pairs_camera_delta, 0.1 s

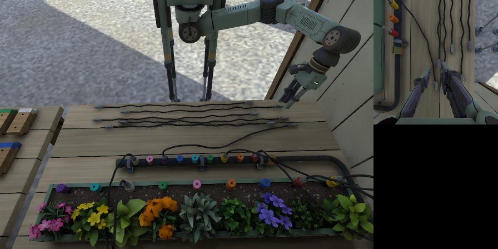R 389 -89 736, -27 65 71, -2 -74 67, 24. Base. Camera 716, -2 -55 -83

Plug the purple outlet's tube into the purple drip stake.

position x=+38 y=+11 z=+3 rotation rx=+5.0 ry=+6.2 rz=-8.4 | base forward=+0 left=+0 turn_left=+0.0
